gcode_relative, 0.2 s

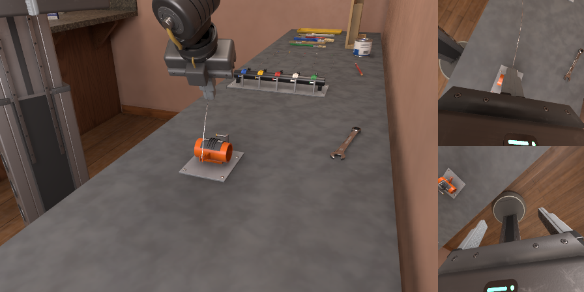R 369 -118 312, 0 0 -100, 0 -100 0, 110. L 461 196 146, -36 47 -81, 80 60 -1, 0. Camera 954 -212 354, -67 59 -45, 66 75 -2

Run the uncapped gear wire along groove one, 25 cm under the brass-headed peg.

T2 G91 G1 X0.2 Y10.1 Z-6.0 A-1.7 B-1.1 C-7.7 S0.0
